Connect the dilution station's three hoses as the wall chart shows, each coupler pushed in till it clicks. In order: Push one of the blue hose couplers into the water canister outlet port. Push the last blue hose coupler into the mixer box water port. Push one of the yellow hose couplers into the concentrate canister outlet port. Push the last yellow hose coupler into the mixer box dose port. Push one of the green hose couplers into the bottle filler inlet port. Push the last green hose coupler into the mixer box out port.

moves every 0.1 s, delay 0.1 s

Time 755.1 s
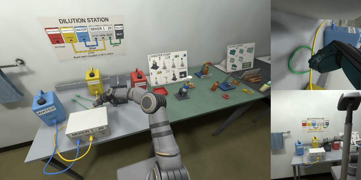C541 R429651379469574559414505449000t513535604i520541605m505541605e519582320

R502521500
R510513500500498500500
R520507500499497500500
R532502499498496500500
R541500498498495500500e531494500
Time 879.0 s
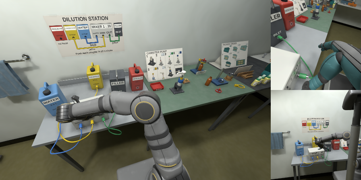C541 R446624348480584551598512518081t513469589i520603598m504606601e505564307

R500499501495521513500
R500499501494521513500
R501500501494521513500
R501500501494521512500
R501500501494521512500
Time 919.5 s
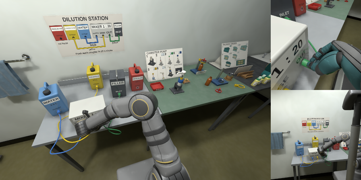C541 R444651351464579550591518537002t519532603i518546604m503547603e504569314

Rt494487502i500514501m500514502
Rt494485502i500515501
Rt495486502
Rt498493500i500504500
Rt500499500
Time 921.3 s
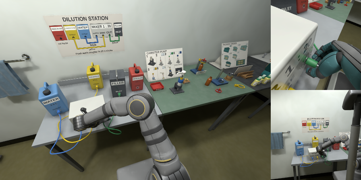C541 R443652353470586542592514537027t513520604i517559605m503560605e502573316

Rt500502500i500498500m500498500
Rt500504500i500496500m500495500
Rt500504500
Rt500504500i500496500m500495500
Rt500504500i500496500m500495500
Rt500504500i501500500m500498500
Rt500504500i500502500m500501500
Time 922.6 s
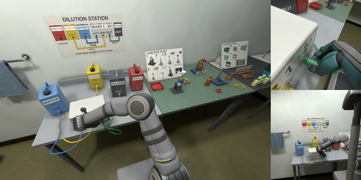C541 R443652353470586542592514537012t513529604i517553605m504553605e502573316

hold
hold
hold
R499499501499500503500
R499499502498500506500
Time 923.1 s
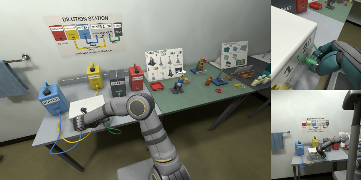C541 R443652353471586542592514536011t513529604i521552605m503552605e502573316

R499499503497500509500
R500499503496500510500
R500499503495499511500
R500500503495499512500
R499500504496499512500
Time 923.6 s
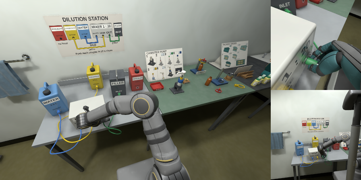C541 R443652353462584539590524535011t513529604i521552605m503552605e506571317

R499500503496500510500t504528486
R498500503498500505500
R498499502501499499500
R497499502503499494500
R497499502504499491500
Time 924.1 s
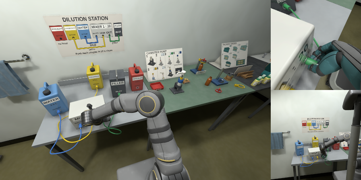C541 R442652354454582535588535534011t513529604i521552605m503552605e510569317

R496499502504499489500
R496499502505500489500t505528486i495480491
R496500502505500489500
R497500502504500490500
hold
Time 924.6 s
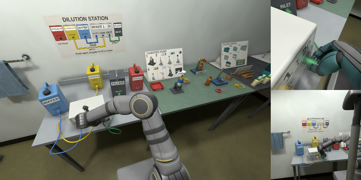C541 R442652354466585540591520536011t513529604i518553605m503552605e504572316

hold
R499499502501499499500
hold
hold
hold
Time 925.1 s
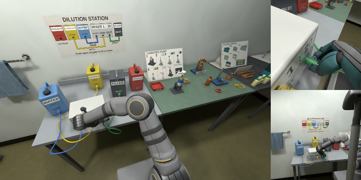C541 R442652354470586542592514536011t513529604i518553605m503552605e501573316

R499500502500500500500
Rt502515495i499489497m501494498
Rt500499500i500499500m500499500
Ri500501500m500501500
Rt500499500i500501500m500501500
R500500501t500499499i500502499m500502499
Rt500497500i500502500m500502500
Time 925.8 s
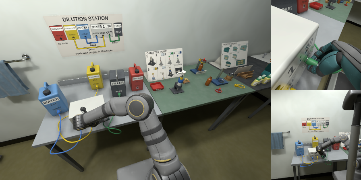C541 R442652354471586542592514536015t513527604i517555606m503554606e501573316

Rt500490500i500508500m500508499
Rt500491501i500508500
Ri500505500
Ri500499500m501502500
R503494496m501500500
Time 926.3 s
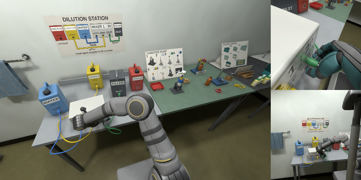C541 R442652354470586542592514536032t513518604i517563605m503561605e501573316

R508484489
R511471480
R513459473
R513451469e521471475
R512447467e521471472
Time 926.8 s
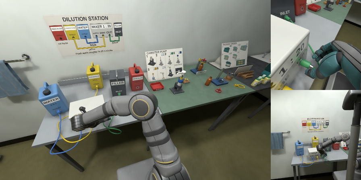C541 R444645349470586542592514537032t513517605i517561605m504561605e505568312

R511447468
R510450470
R508457473
R507464478
R505474484
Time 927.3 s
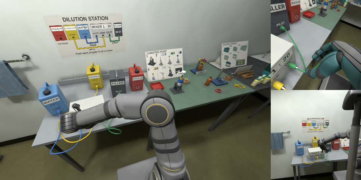C541 R448625337470586542592514537032t513517605i517561605m504561605e513557301

R503484491
hold
R501497499
hold
hold
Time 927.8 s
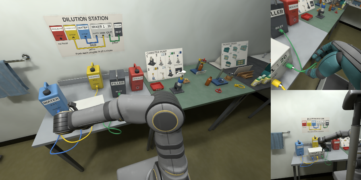C541 R449618333470586542592514537032t513517605i517561605m504561605e515554296

hold
hold
hold
hold
hold
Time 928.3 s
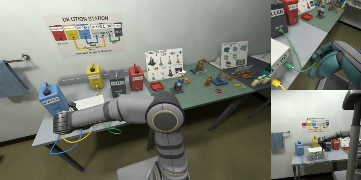C541 R449618333470586542592514536032t513517605i517561605m504561605e515554295

hold
hold
hold
hold
hold
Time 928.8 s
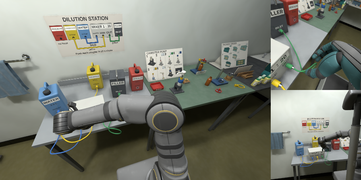C541 R449618333470586542592514536032t513517605i517561605m504561605e515554295

done
